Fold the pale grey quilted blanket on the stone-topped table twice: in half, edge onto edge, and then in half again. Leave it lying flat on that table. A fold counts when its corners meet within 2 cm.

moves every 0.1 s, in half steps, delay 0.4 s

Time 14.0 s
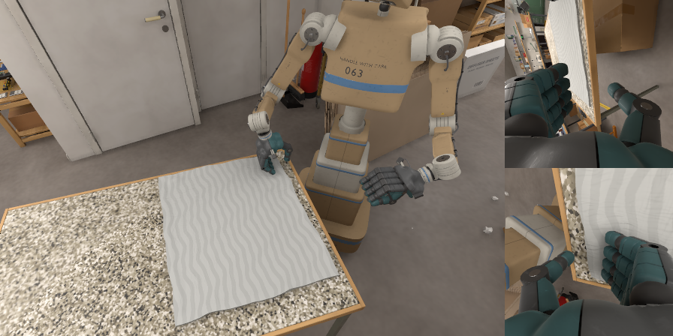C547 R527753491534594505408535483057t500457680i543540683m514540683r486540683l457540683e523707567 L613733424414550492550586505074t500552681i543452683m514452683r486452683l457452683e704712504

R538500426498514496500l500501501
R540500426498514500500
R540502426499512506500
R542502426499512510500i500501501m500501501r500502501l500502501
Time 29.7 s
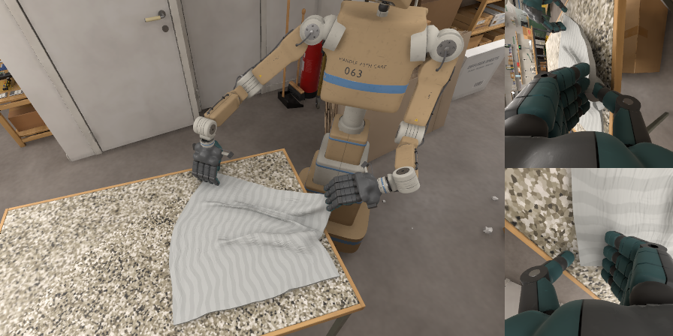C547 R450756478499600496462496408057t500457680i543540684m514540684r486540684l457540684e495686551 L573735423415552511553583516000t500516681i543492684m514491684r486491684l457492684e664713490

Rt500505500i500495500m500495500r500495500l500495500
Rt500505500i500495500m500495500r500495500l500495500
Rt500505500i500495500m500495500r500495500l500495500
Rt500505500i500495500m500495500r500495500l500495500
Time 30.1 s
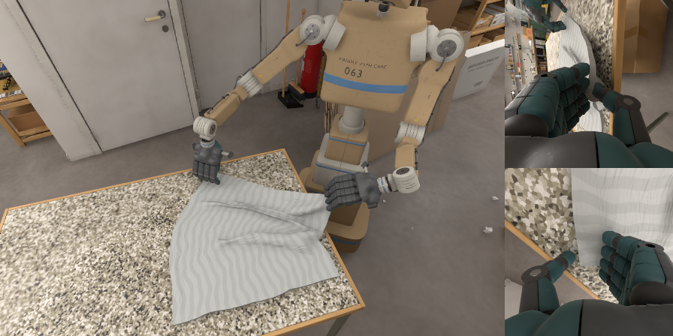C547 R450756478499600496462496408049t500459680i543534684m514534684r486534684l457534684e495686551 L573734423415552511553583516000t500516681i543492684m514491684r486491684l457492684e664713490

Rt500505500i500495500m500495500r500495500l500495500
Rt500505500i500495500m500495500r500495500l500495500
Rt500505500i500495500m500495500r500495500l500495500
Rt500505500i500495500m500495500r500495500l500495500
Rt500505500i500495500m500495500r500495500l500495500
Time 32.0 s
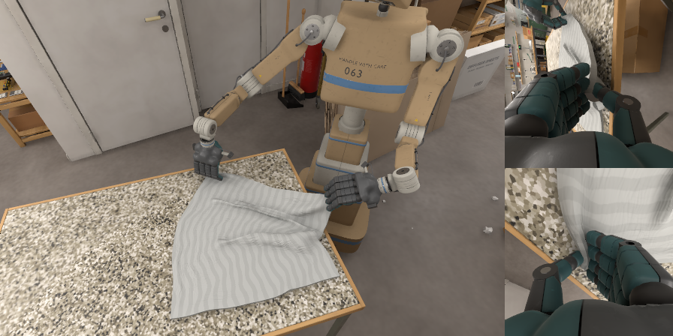C547 R450756478499600495462495407002t500478681i543506684m514506684r486506684l457506684e495686552 L573735423415552511553583516000t500516681i543492684m514491684r486491684l457492684e665713490

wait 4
R500486504500502500500 L498482500502500502500
R498468504500506500500 L494464497508498505500
R496446504500508500500 L494444499511498507500m500505498
R500428504500510498500 L500434500513500508500
R504410504498510496500 L504420500515500508500
R506398505500510496500 L508412501517500506500
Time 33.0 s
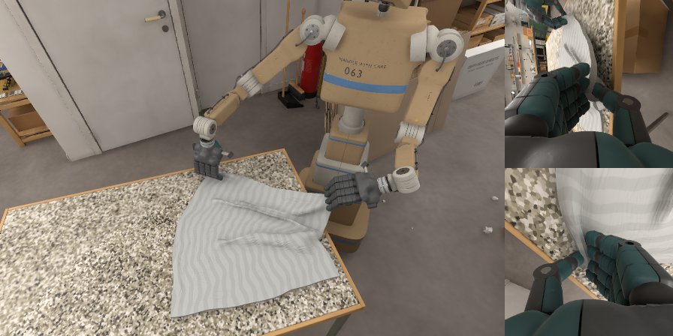C547 R450756478499600495462495408000t500479680i543505684m514505684r486505684l457505684e494685552 L573733423415551511552584517000t500516681i543492684m514491684r486491684l457492684e664713490

R505394507500510498500 L510410503517500506500
R507394507500510498500 L510412503517502506500
R507394507502510498500 L510414503515502506500t500487495r500505498
R507392507502508500500 L512416503516500504500
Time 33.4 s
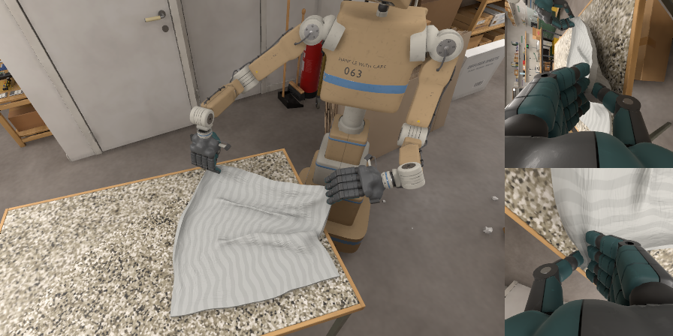C547 R449739479501600494455495411000t500479680i543504684m514505684r486505684l457504684e488677556 L572717423412545516547584527000t500516681i543492684m514492684r486491684l457492684e666710483

R509392507500508500500 L512418503516500504500
R509392509500508502500 L511418505516500504500
R509392511500506502500 L511420505516500504500
R511392511500506504500 L509420505514500504500
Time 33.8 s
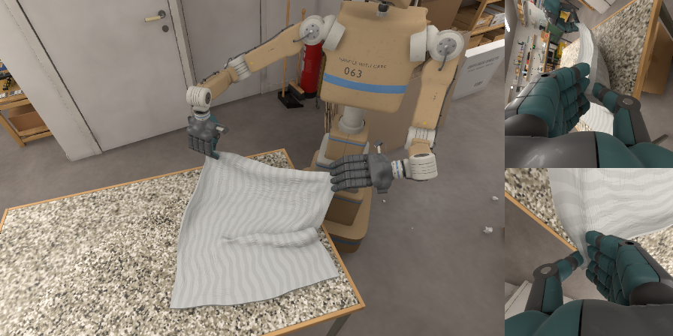C547 R450717480501600495448496415000t500479680i543504684m514504684r486504684l457504684e481665558 L573698423411540521545581538000t500516681i543492684m514492684r486492684l457492684e670707474

R511392511499508506500 L510420503516500502500
R511392511497508506500 L512420503516500502500
R511394509495506506500 L511420505516500502500
R511394511495506506500 L511420507516498502500
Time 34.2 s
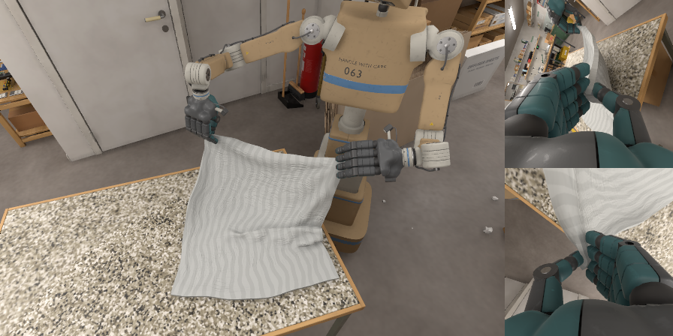C547 R452697481499600495444495417000t500479680i543504684m514504684r486504684l457504684e477654560 L575683424410536525544577546000t500516681i543492684m514492684r486492684l457492684e672703467

R511394513495506508500 L511420505518498502500
R513394513493506509500 L513418506518500502500
R513394513493506509500 L511416507518500502500
R513396513491506509500 L511416507518498502500
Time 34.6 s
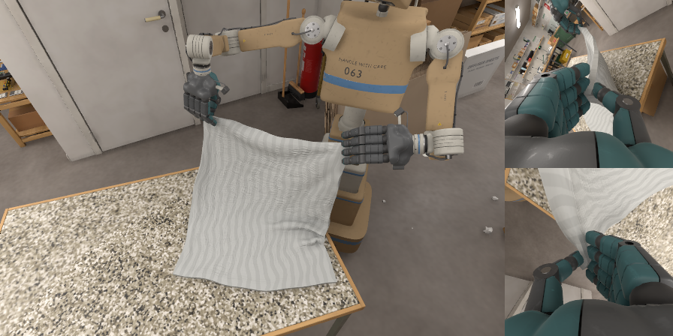C547 R454672483493599493440490421000t500479680i543504684m514504684r486504684l457504684e474636563 L577664424410532529543570557000t500516681i543492684m514492684r486492684l457492684e676695456

R513396513489506511500 L511414507520498502500
R514396516487506513500 L513412508520500502500
R514396516485504512500 L513410508522500504500
R514398516485504512500 L513406510522498504500
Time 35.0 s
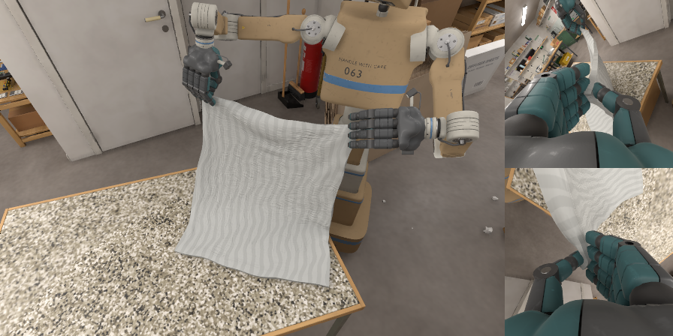C547 R455652485487598489437483424000t500480680i543504684m514504684r486504684l457504684e473625565 L579649425409528532542563565000t500516681i543492684m514492684r486492684l457492684e678688449

R514398518482504514500 L511404509522498504500
R512398517480504516500 L511400509522500504500
R512398517480502516500 L513398511523500507500
R514400516478502516500 L513398511521500506500
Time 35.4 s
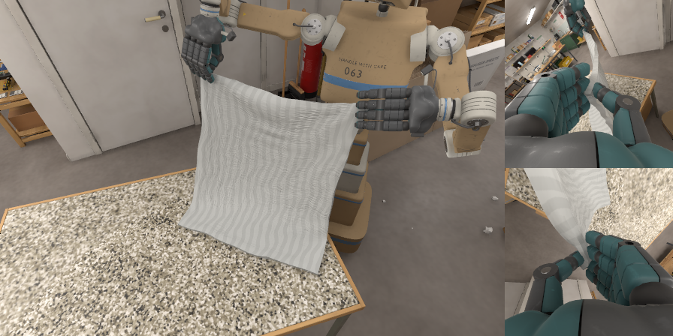C547 R457629486477595480436470429000t500480680i543504684m514504684r486504684l457504684e475611569 L581630427409521535541553574000t500516681i543492684m514492684r486492684l457492684e681678441

R512410515478502516500 L511408509521500506500
R510420515480502516500 L511416509519500506500
R511432513482500514500 L509430509515500506500
R509446511487500511500 L507444507513500506500
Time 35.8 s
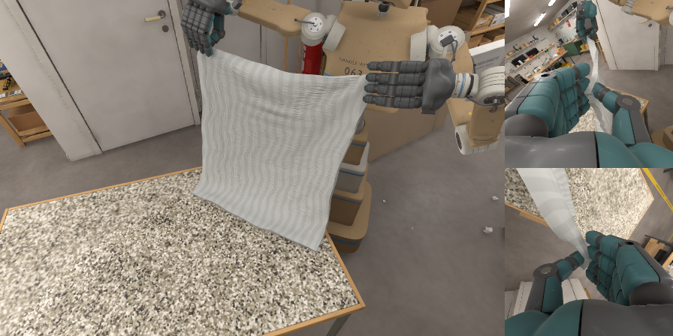C547 R460604489465587466440451437000t500480680i543504684m514505684r486505684l457504684e479600574 L583606429408512538540539583000t500516681i543492684m514492684r486492684l457492684e683663432

R505462509491500507500 L506460503509500505500
R504476504494500503500 L506474503506500505500
L506486503
R503496506498502502500
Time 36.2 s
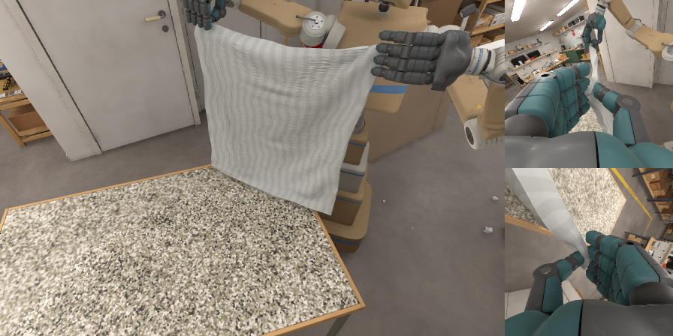C547 R461587491456577455445437445000t500480680i543505684m514505684r486505684l457505684e481596576 L584589431408504539539529588000t500516681i543492684m514492684r486492684l457492684e683655429

hold
hold
hold
hold
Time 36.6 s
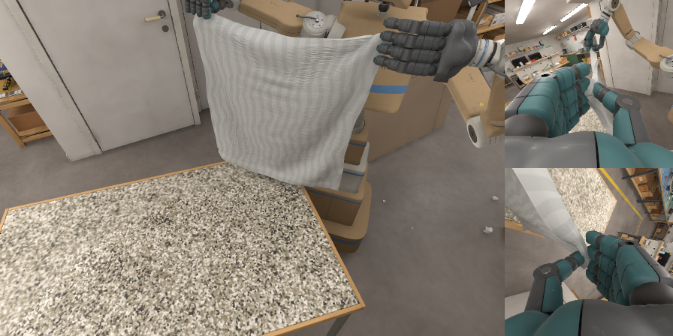C547 R461583491454575452446434448000t500480680i543505684m514505684r486505684l457505684e481596576 L585585431408501539538526589000t500516681i543492684m514492684r486492684l457492684e683653429

hold
L504498500
hold
hold
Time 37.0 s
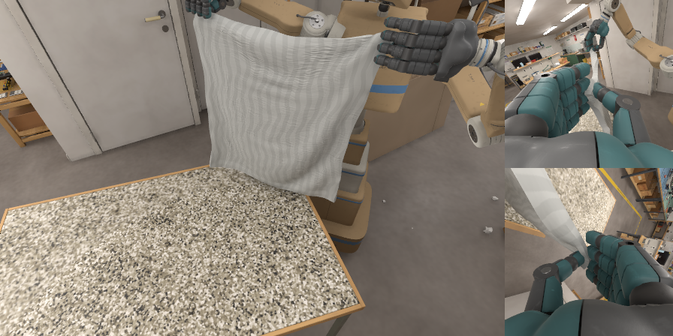C547 R462583491454574452446433449000t500480680i543505684m514505684r486505684l457505684e481595576 L585585431408501539538526589000t500516681i543492684m514492684r486492684l457492684e683653429

hold
hold
R504498504
hold
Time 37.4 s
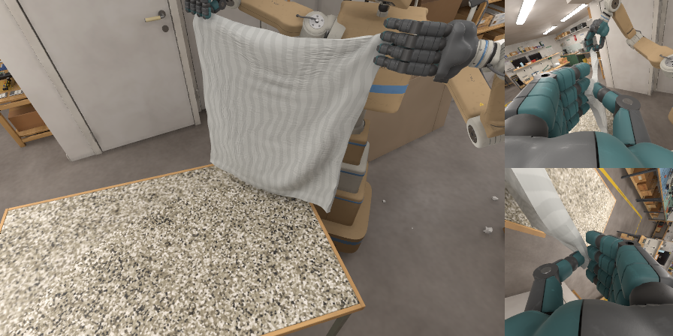C547 R461583491454574452446433449000t500480680i543505684m514505684r486505684l457505684e481595577 L585585431408501539538526589000t500516681i543492684m514492684r486492684l457492684e683654429

hold
hold
hold
hold
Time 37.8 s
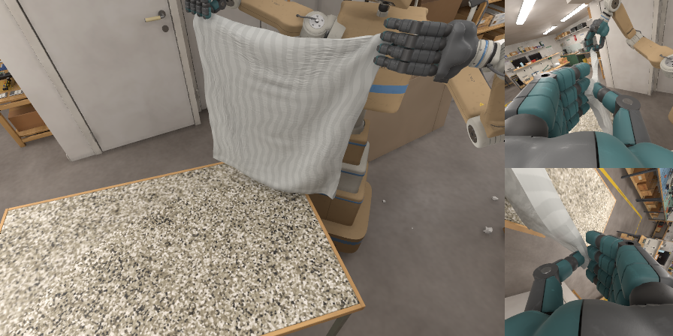C547 R462583491454574452446433449000t500480680i543505684m514505684r486505684l457505684e481596576 L585585431408501539538526589000t500516681i543492684m514492684r486492684l457492684e683654429

hold
hold
hold
hold
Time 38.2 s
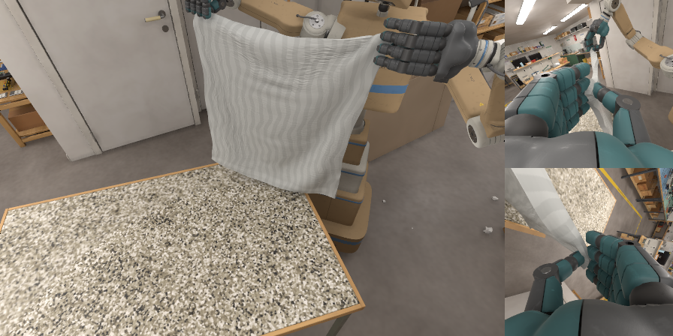C547 R462583491454574452446433449000t500480680i543505684m514505684r486505684l457505684e481596576 L585585431408501539538526589000t500516681i543492684m514492684r486492684l457492684e683654429

R502500502 L502496500
R487502490498498502500 L487500489502498502500
R471506475498494502500 L471504471502496502500
R458514457498490504500 L461510453502494500500
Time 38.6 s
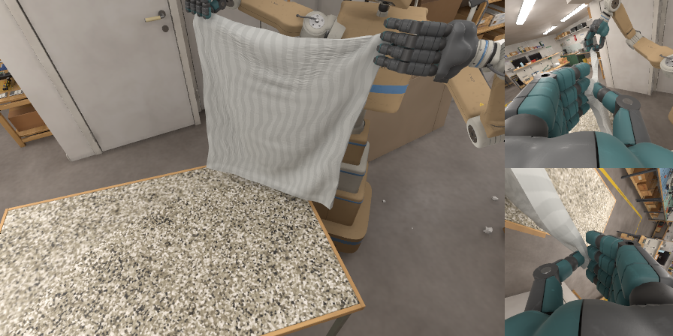C547 R462583491454574452446433449000t500480680i543505684m514505684r486505684l457505684e481596576 L585585431408501539538526589000t500516681i543492684m514492684r486492684l457492684e683654429

R454520441496486504500 L455516439502492498500
R457530437498484504500 L457528433504492496500
R461538437502484502500 L461540433505494494500
R464550442504486502500 L465550438503492494500
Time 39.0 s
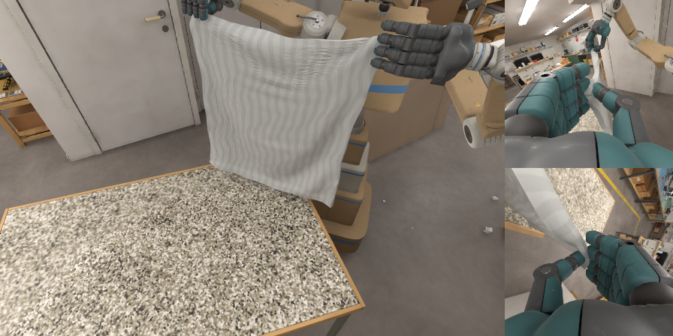C547 R458584488454574450448433448000t500480680i543505684m514505684r486505684l457505684e480597574 L581586428408500538537526589000t500516681i543492684m514492684r486492684l457492684e679655429

R466558446504488500500 L466558440503492492500
R465564452504490498500 L468564444503492492500
R467566454504492498500 L468568448503492494500
R471570456504494498500 L469572450503492494500
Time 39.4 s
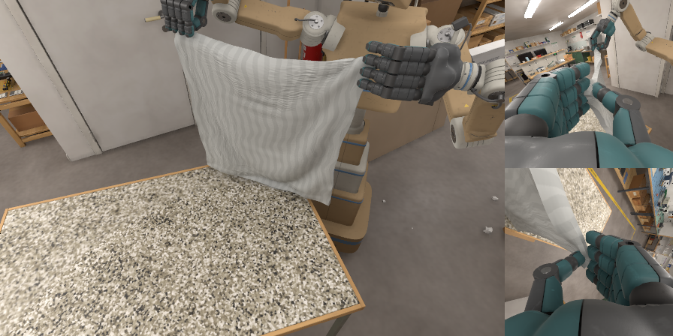C547 R446593472461573445455432442000t500480680i543505684m514505684r486505684l457505684e475609560 L569594411406502534533522592000t500516681i543492684m514492684r486492684l457492684e667656429

R473572457504494496500 L473574451503490492500
R473572457504496496500 L473574453501490492500
R472574459502496498500 L473574455497490494500
R472572459500498498500 L473574455494488495500
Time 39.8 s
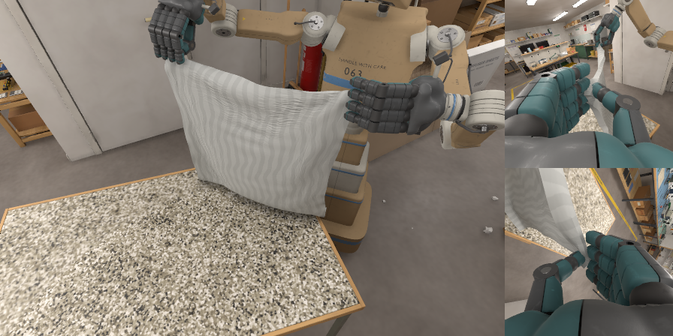C547 R438608460466576445459435436000t500480680i543505684m514505684r486505684l457505684e473619551 L561609398404506529530519594000t500515681i543492684m514492684r486492684l457492684e661659431

R472572461 L473574455494486495500
R474572459 L473574455494484495500
R474572459 L473574455491484493500
R474572459 L473574455489484493500
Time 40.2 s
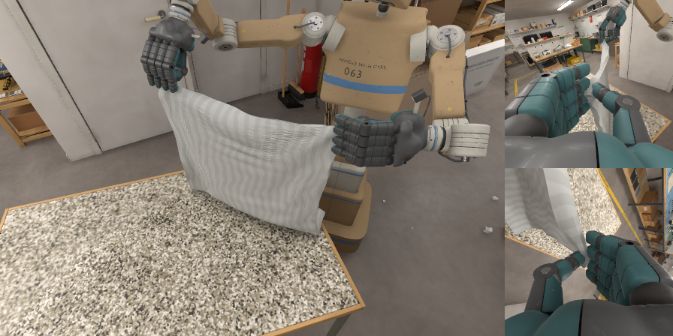C547 R431625450471579446459439432000t500480680i543505684m514505684r486505684l457505684e474629543 L553627387403511523524518595000t500515681i543492684m514492684r486492684l457492684e656662433

R472574459496502502500 L471572454487484494500
R472574459496504504500 L473574455483482494500
R474572461495504506500 L473574457481480492500
R478572461495504508500 L474576459477480489500
